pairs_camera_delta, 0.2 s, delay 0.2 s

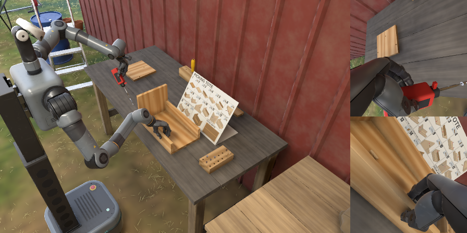R -76 115 1689, 16 86 48, 81 -40 44, 11, tips 16 33 123, 25 60 125, 6 61 124, -14 61 121. L -361 -278 1871, -34 87 36, -28 27 -92, 33, tips 17 -22 123, 26 -70 125, 6 -73 124, -15 -72 121. Base. Camera 2048, -1 -76 -66

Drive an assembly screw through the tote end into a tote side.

R: position x=+0 y=+0 z=+0 rotation rx=-0.1 ry=+0.0 rz=+0.0 grip=-11 thumb thumb_x=+10 thumb_y=+48 thumb_z=-31 index index_x=-3 index_y=-31 index_z=-17 middle middle_x=+0 middle_y=-18 middle_z=-9 ring ring_x=+1 ring_y=-9 ring_z=-4 | L: position x=-3 y=+25 z=+29 rotation rx=-10.2 ry=+11.7 rz=-6.6 grip=-15 thumb thumb_x=+6 thumb_y=-51 thumb_z=-26 index index_x=-2 index_y=+29 index_z=-11 middle middle_x=+0 middle_y=+21 middle_z=-9 ring ring_x=-2 ring_y=+8 ring_z=-2 | base forward=+0 left=+0 turn_left=+0.0
